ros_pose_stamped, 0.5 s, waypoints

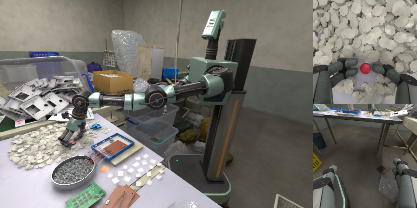R 348 -190 699, 51 73 -46, 84 -54 9, 126, tips 0 -75 146, 12 74 147, -12 74 147. L 775 309 740, 33 3 -94, -32 -94 -15, 28, tips 0 23 129, 12 -22 131, -12 -22 131. Camera 407 915 1194, -5 -93 -37, -100 3 5
right_pose: {position: {x: 0.3479, y: -0.1901, z: 0.6988}, orientation: {x: -0.739, y: -0.429, z: -0.473, w: 0.216}}
right_gripper: {position: 0.1261}
right_thumb: {thumb_x: 0.0000, thumb_y: -0.0749, thumb_z: 0.1456}
right_index: {index_x: 0.0115, index_y: 0.0736, index_z: 0.1467}
right_middle: {middle_x: -0.0115, middle_y: 0.0736, middle_z: 0.1467}
left_pose: {position: {x: 0.7751, y: 0.3085, z: 0.7398}, orientation: {x: -0.970, y: 0.172, z: -0.164, w: 0.046}}
left_gripper: {position: 0.0282}
left_thumb: {thumb_x: 0.0000, thumb_y: 0.0232, thumb_z: 0.1294}
left_index: {index_x: 0.0115, index_y: -0.0221, index_z: 0.1309}
left_middle: {middle_x: -0.0115, middle_y: -0.0221, middle_z: 0.1309}

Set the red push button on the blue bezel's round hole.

right_pose: {position: {x: 0.3483, y: -0.1898, z: 0.6992}, orientation: {x: -0.739, y: -0.429, z: -0.473, w: 0.216}}
left_pose: {position: {x: 0.7740, y: 0.3080, z: 0.7365}, orientation: {x: -0.970, y: 0.173, z: -0.166, w: 0.041}}
left_gripper: {position: 0.0278}
left_thumb: {thumb_x: 0.0000, thumb_y: 0.0232, thumb_z: 0.1287}
left_index: {index_x: 0.0115, index_y: -0.0220, index_z: 0.1310}
left_middle: {middle_x: -0.0115, middle_y: -0.0221, middle_z: 0.1310}
